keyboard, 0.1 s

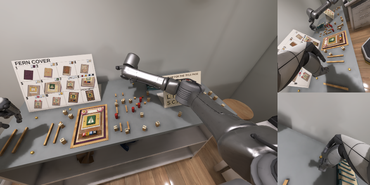R -54 486 687, 0 100 0, 1 0 100, 10, tips 17 32 122, 18 70 124, 7 47 80, -11 43 71. L -509 388 253, 0 100 0, -73 0 -69, 11, tips 15 -31 134, 17 -69 136, 7 -47 80, -11 -44 71. Base. Head -13 41. Camera 540, 0 66 75, 100 0 0

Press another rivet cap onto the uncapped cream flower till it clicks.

R> d4 f4 w4 x1
